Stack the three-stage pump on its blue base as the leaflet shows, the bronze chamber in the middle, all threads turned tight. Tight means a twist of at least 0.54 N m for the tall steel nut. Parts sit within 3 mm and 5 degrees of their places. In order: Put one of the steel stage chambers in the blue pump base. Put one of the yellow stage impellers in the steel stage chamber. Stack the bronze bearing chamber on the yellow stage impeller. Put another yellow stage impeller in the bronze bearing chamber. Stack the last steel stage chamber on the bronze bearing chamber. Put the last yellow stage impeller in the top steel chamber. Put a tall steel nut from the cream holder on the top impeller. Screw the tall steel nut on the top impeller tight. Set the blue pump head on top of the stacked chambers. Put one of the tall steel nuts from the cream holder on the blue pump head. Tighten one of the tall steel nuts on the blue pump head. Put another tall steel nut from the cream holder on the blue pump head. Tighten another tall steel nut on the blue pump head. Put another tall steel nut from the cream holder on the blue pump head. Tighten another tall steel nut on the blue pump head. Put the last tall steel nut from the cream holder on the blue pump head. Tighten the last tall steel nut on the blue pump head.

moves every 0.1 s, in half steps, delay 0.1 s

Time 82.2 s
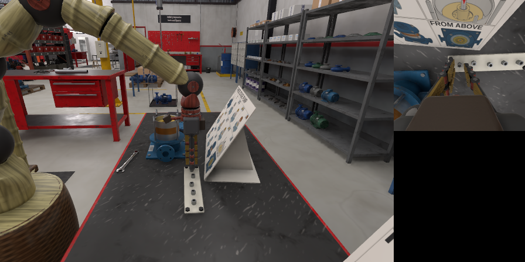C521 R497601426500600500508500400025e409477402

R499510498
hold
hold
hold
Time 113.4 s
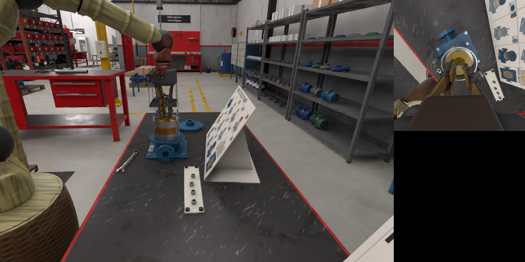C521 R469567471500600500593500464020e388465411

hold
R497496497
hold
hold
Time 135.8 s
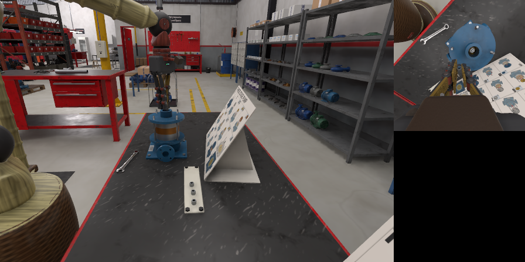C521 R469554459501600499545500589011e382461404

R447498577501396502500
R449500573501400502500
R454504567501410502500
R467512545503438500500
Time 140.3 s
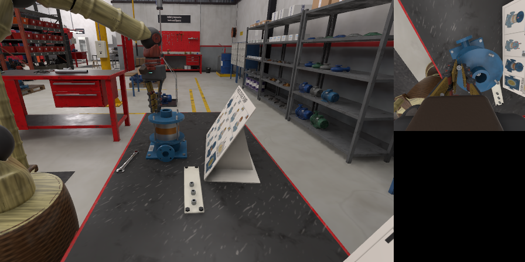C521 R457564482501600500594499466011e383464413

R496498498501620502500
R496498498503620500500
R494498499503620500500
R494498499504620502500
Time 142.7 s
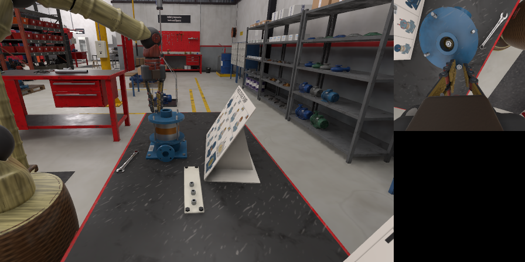C521 R456564482500600500416500445020e382464413

R497498497500384500500
R499498496499384498500
R499496496499382498500
R497496497499382498500
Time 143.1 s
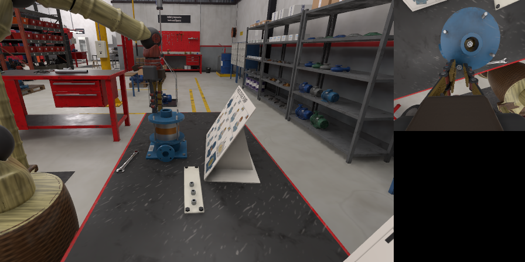C521 R456564482500600500487500401020e382464413

R499496498499384498500
R499496498499384498500
R500496497499384498500
R499498496499384498500
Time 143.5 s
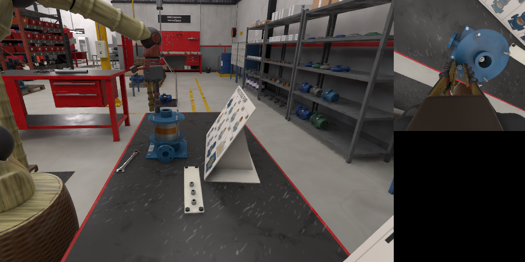C521 R456564482500600500574500432020e382464413

R499498496499382498500
R499496498499382498500
R499496498499384498500
R499496498499384498500
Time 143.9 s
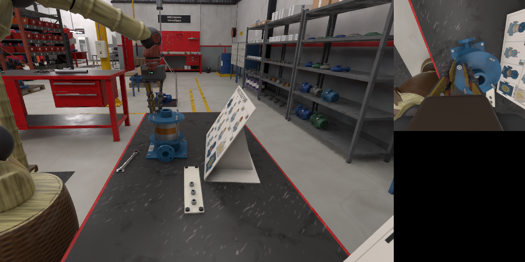C521 R457564482500600500600500501020e382464413

R499496498499384498500
R499496498499382498500
R499496498497382500500
R499496498499384498500
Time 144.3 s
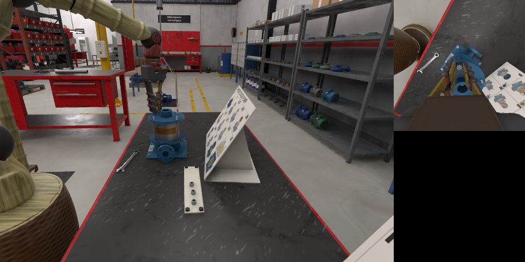C521 R457564482500600500557500582020e383464413

R499498498500384500500
R499496498500384500500
R499496498499390498489
R497496500499420498500
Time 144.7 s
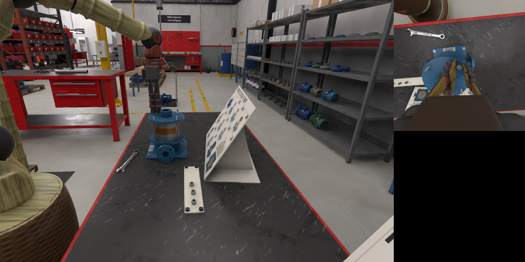C521 R457564482500600500487500599020e383464413

R496496498500456500500
R499496498500482500500
hold
hold
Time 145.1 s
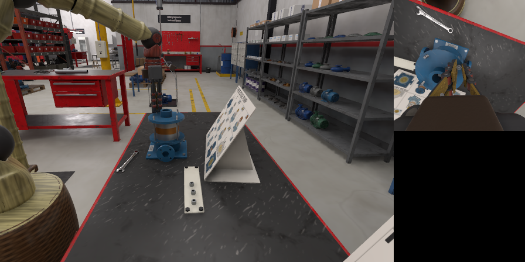C521 R457564482500600500458500591012e383464413

hold
R499496498502500499497
R499496498502500499497
R499496498500500500497
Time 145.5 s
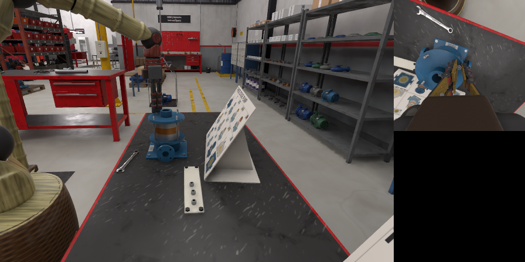C521 R457564482500600500458500591012e383464413

R499496498500500500497
R499496498500508500505
R500496497502548499500
R499496496503592500500
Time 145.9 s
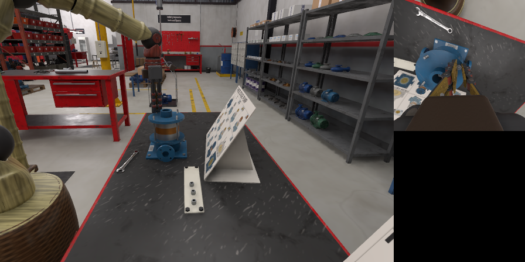C521 R457564482500600500463500593012e383464414

R499496496503616500500
R499496496501620502500
R497496497501618502500
R497496497501618502500
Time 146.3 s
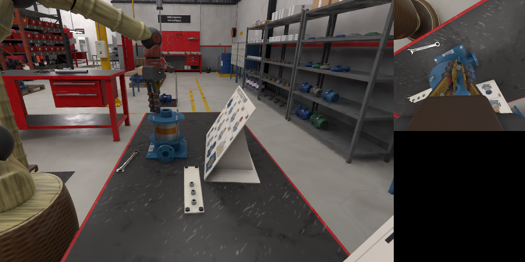C521 R457564482500600500543500590012e383464413

R497496497501618502500
R496496495501620502500
R495496497501620502500
R495496497501618502500
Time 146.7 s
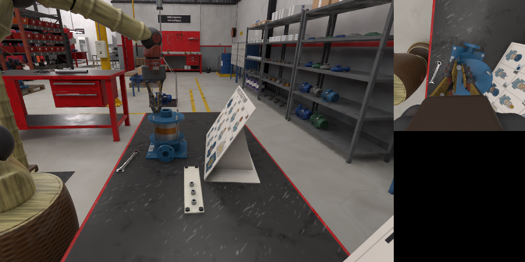C521 R457564482500600501597499525012e383464413

R496496498501618502500
R496496498501618502500
R496496498501618502500
R494496499503620503500
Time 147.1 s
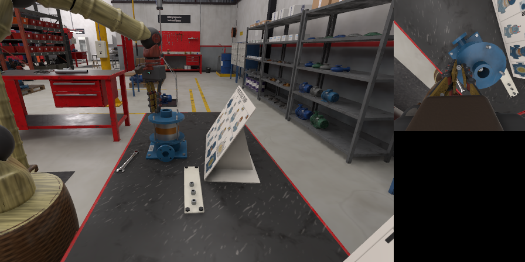C521 R457564482501600500582499443012e382464413

R494496499503620503500
R496496501503618500500
R496496501503618500500
R496496501503618500500
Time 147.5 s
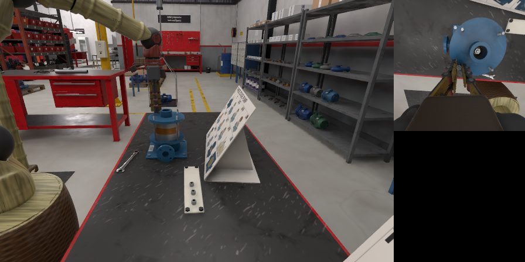C521 R456565482501600500510500400012e382464413

R496496501503618500500
R497496503503618500500
R498496501504620502500
R498496501504620502500
